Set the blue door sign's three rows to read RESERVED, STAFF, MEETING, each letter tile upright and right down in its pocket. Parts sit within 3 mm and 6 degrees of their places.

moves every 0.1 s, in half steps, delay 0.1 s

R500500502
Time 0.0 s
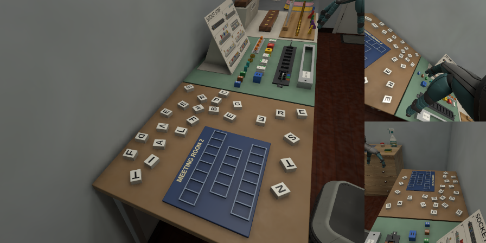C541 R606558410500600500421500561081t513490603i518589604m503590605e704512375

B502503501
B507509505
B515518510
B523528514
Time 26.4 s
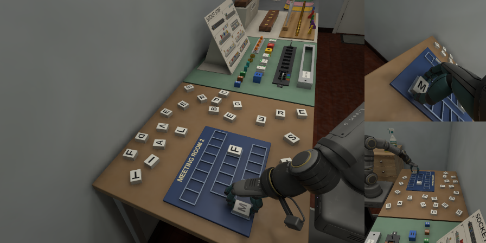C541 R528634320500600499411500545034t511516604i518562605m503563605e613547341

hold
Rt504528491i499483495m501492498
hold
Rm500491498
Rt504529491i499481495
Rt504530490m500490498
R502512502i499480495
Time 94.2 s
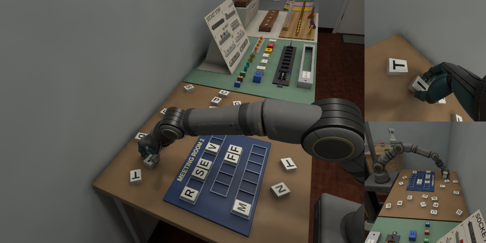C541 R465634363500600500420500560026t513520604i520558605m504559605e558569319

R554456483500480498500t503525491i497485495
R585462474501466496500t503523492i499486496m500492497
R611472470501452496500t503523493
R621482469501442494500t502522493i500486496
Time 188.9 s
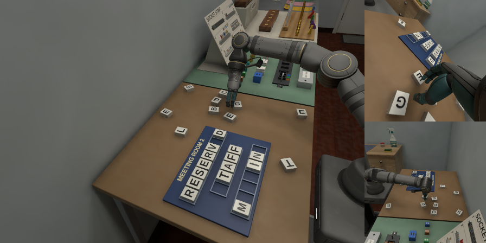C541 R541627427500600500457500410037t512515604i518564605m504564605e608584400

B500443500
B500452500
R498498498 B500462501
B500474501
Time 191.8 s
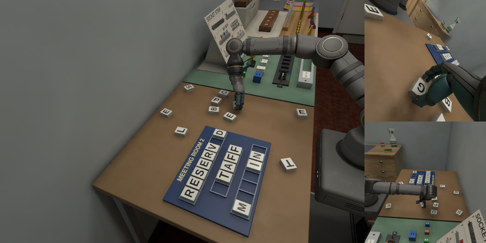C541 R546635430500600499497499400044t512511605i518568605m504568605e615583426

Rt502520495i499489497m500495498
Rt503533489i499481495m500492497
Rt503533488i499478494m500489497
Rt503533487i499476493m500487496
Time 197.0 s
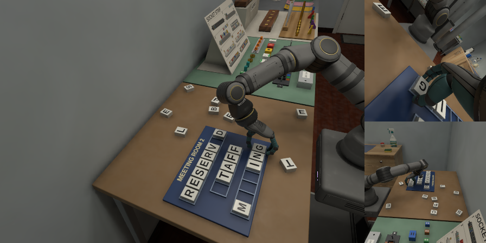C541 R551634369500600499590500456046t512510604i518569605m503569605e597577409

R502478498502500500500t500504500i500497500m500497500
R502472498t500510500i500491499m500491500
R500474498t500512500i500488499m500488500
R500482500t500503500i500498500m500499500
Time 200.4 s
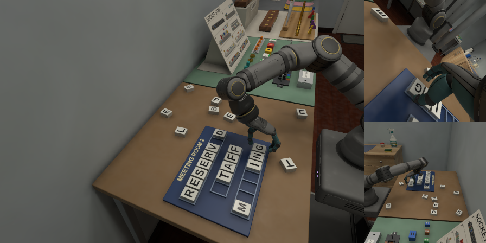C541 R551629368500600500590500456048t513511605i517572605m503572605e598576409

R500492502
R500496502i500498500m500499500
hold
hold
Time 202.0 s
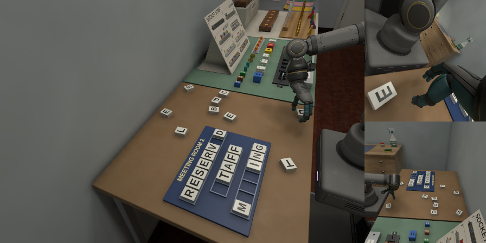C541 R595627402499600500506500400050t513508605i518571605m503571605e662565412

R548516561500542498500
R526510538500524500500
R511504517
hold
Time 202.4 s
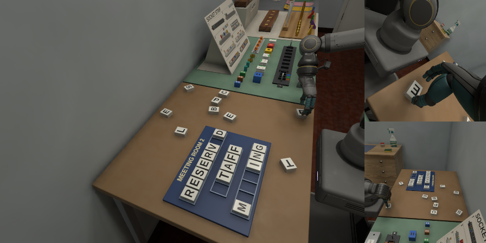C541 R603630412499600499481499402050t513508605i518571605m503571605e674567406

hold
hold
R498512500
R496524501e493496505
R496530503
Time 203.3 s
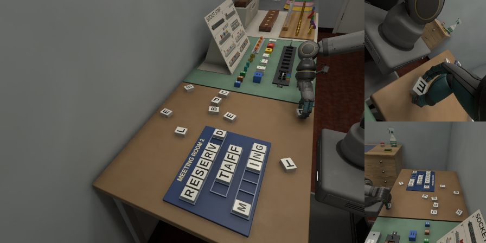C541 R603635413499600500480499402044t513511605i518568605m504568606e673568407

Rt500499500i500498500m500498500
Ri500499500m500495500
Rt501511498i500492499m500495499
Rt502527493i500483496m500493498
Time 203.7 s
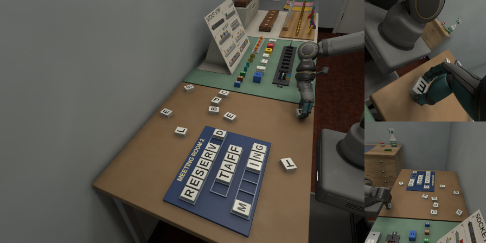C541 R603635413499600500480500402038t513512605i518564605m504563606e673568407

Rt504538486i499478493m500490496
Rt503535487i499478493
R500498502t503536487i499476492m500487496
R500488502t503535487
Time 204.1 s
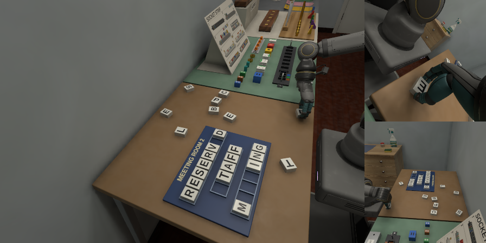C541 R603635413499600500480500402034t513516604i517562605m503563605e673568407

R498474500t503533488i500477493m501488496
R493462491500496500500t503531490i500480494m501489497
R484456476500490500500t502528491i500481495m501490497
R465458445502476500500t502526492i499482495m500491497
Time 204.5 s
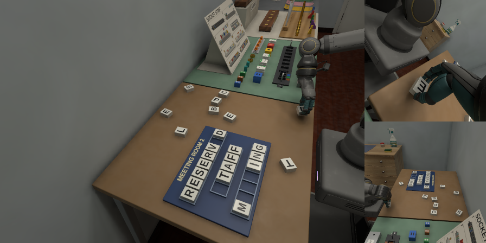C541 R603631412499600500482500402034t513516604i518562605m504563605e674567406

R444464416502464502500t502525493i499483496m500491498
R426476392502452502500t502524494i499484496e429478527
R419486383501448504500m500492498e406476531
R414492380501446504500t502523494i500485496e385474528
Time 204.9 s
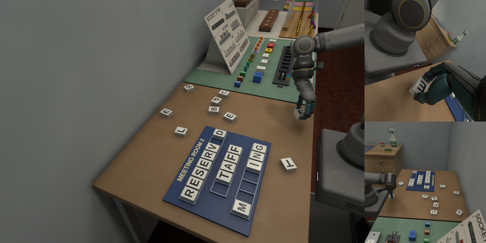C541 R593625397499600501504501400034t513515604i518562605m504563605e667564408

R410496383501446506500e370478521
R407500385501446506500
R405500388501444506500t502525493i499484496m500491497
R401500388501444506500t503526493i499483496
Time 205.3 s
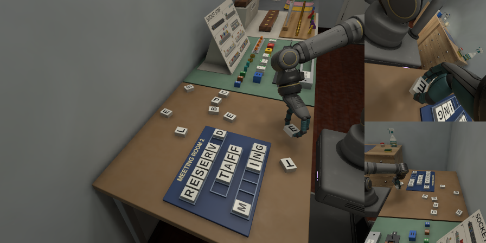C541 R577624376496600502537503407034t513515604i518562605m503563605e645560412

R400500390499444506500
R396500393499446506500
R395500397499446506500
R393500400499446506500
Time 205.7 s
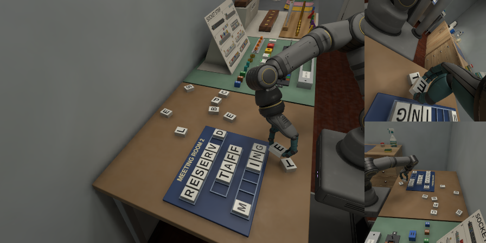C541 R559624357493600500566504425034t513515604i518562605m503562605e616562409

R394502406499448506500
R404512418499454504500
R421520434499462504500
R446528456501474504500
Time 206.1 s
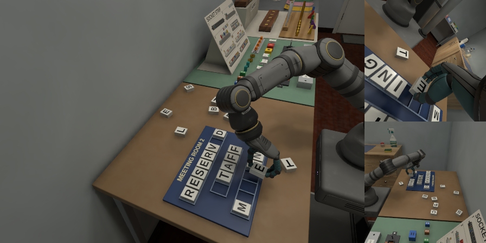C541 R541625340492600496586505449034t513515604i518562605m503562605e591573395

R468526477501486504500
R485522492500494502500
R494514499
R498508502
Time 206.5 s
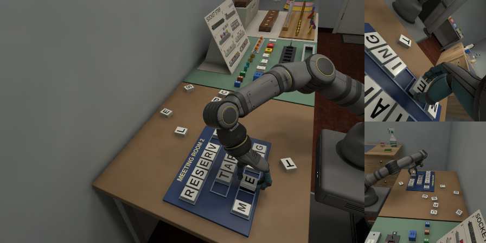C541 R535629336491599495590506457034t513515604i518562605m503562605e583580386

R500502502500500502500
hold
hold
hold
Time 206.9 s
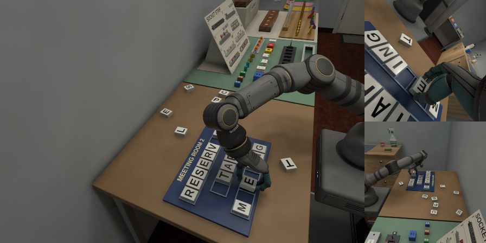C541 R535630336490599495590507457034t513515604i518562605m503562605e582580386

hold
hold
R502498502
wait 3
R501506504
R501512504
R505512505
R507508505500500498500t501526493
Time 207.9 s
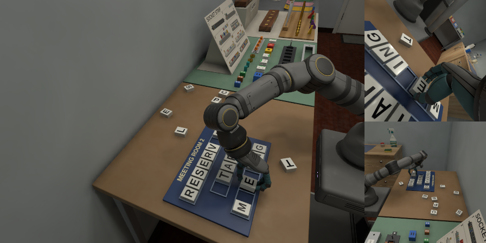C541 R536631336490599495590507457034t513515604i518562605m503562605e583580386

R505504503503500493500
R500504500506500487500
R496508499508500485500
R495512497506500485500
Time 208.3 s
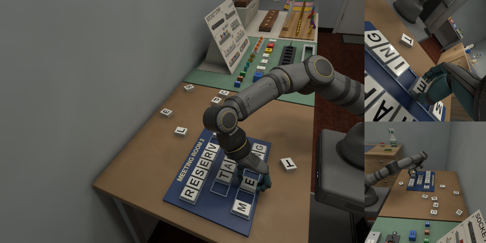C541 R536632336493600497590505457034t512515604i518562605m503562605e582581385

R496514499
R496514501
hold
hold
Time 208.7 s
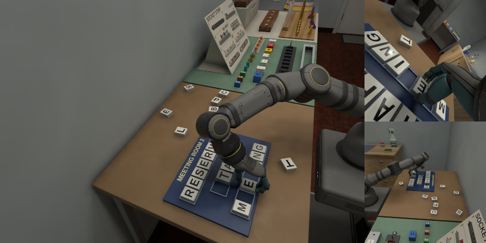C541 R536634336500600499590500457034t512515604i518562605m503562605e579585381

hold
R498504502t501514497i499491498m500496499
R498500502t500499500i500499500m500499500
Ri500501500m500501500
R500500500t500498500i500501500m500501500
Rt500498500i500502500m500502500
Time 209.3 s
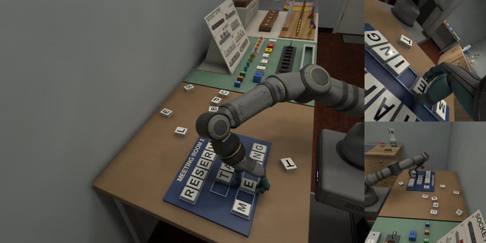C541 R536634336500600499590500457038t512513604i518564605m503564605e579585381

Rt500497500i500502500m500502500
R500498502t500496500i500504500m500505500
R500496502t501498500m500504500
R500486502t501496500i500505500m500505500
R502474502
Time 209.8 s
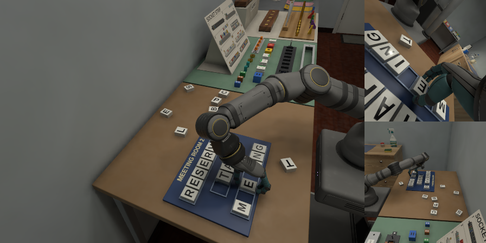C541 R535634336500600499590500457046t512510604i518568605m503569605e579585381

R509462505500506500500t500498500
R521456507500516500500
R547464517500536500500
R573480527500556500500
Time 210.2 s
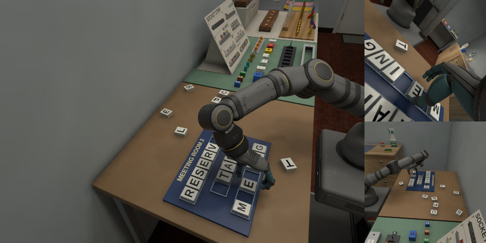C541 R538627336500600500588500452051t513507604i518571605m503571605e581582383

R593492540500572500500e611416612
R601498547500580498500
R602506553498582498500
R596514556498582498500
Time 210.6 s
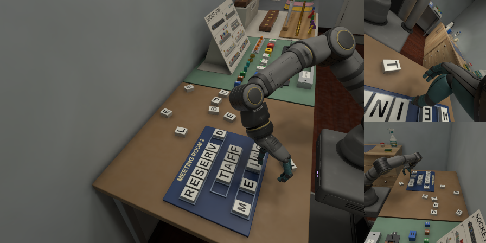C541 R553625343499600500560500420051t513507604i518571605m503571605e598568400

R583522554500572498500
R566522548500560498500
R544518534500540498500
R524508523500524498500
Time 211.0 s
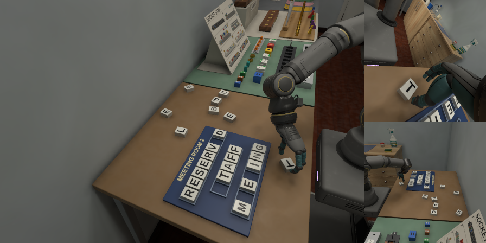C541 R567629352499600500521500402051t513507604i518571605m503571605e625557406

hold
R503500504
hold
hold
hold
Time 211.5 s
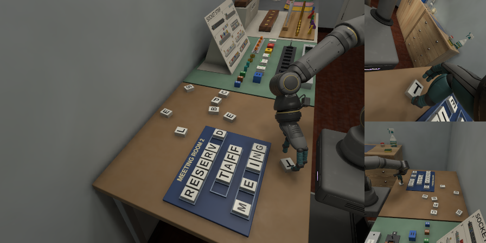C541 R570630353500600500514500401051t513507604i518571605m503571605e631556407

R498512502
R498522502
R498530502
R498526502t500503500i500497500m500497500
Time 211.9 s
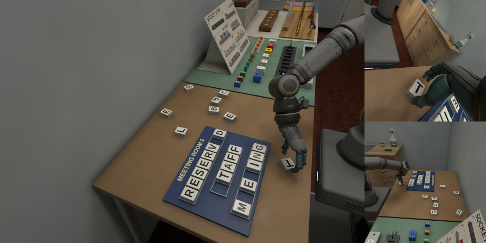C541 R569632354500600500514500401051t513507604i518571605m503571605e630556407

R500518502t500509500i500492500m500492500
R500510502t500512500i500488500m500488500
Rt500505500i500498500m500499500
R500500500t501515497i500491498m500496499
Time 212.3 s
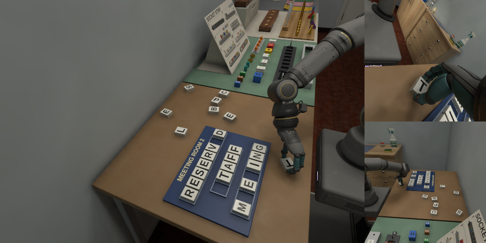C541 R569635354500600500514500401037t513514605i518563606m503564605e628557408

Rt502528491i499483495m501492497
Rt503534487i499477493m501488496
Rt503532488
Rt504534487i499475492m500486496
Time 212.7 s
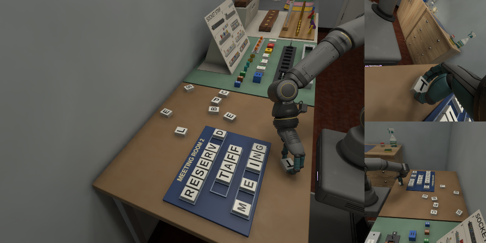C541 R569635354500600500514500401034t512517604i518563605m504564605e628557408

hold
R498496502t504532488i500477493
R498486502t503531489i500478494m501488497
R498474500500502500500t503529490i500479494m501489497
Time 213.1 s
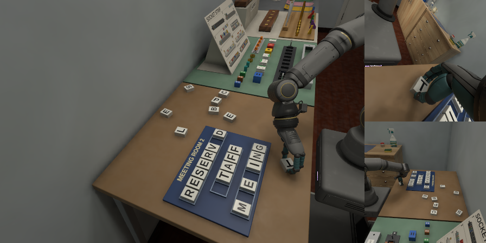C541 R569635354500600500514500401034t513517604i518563605m503563605e628557408

R488462490500508500500t502528491i499480495m500490498
R472458476500518502500t502527491i499481495
R431458450500544502500t502526492i499482495
R395466428502570502500t502525492
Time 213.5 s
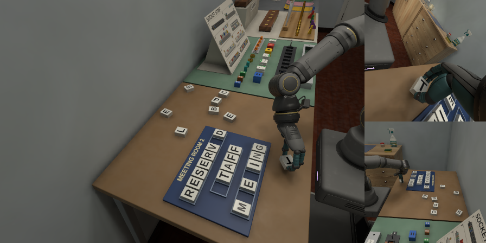C541 R566629351500600500507500400034t513517604i517563605m503564605e629555406

R368478422505590503500t502524493i500482496m501491497
R363490429505598503500i500483496
R370496448505602505500
R383498466505604505500t502525493
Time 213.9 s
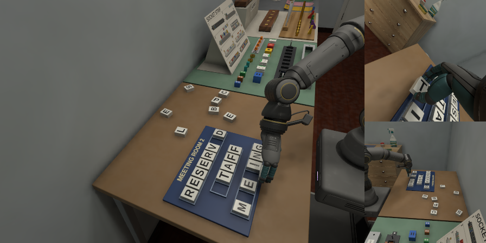C541 R544626338500600504455503411034t513517604i517563605m503564605e622550391

R405496487505606505500t502526492i500482495
R425496502505606503500
R454496515505604503500
R480496525506604501500
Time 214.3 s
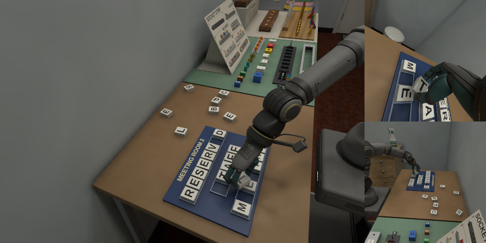C541 R528626336503600506411506455034t513516604i518563605m504564605e617548376

R514496534506604501500
R539498538506602501500
R556504534504590499500
R561510527504574499500
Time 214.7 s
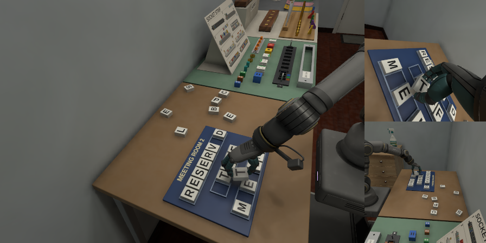C541 R531625341507600506401506516034t513516604i518563605m504564605e619547368

R550518518504550497500
R532522511504530497500
R515520506
R505516503
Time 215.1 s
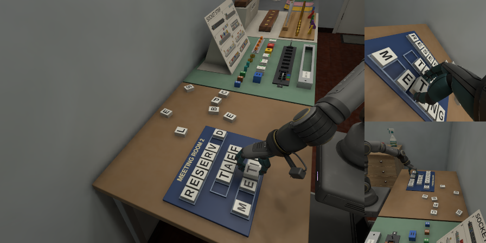C541 R539628343510599505411507544034t513516604i518563605m504564605e622547366

R500508502500500500500
hold
R500500502
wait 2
R501504504
